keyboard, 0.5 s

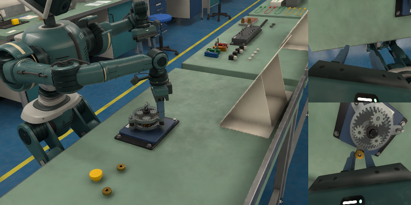R -11 574 1011, 1 100 -1, -15 1 99, 27. L -57 483 1425, 12 98 -17, -79 0 -61, 61. Base. Camera 669, -3 46 89, 100 6 0

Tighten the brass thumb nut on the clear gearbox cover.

R> i1 e54 x11
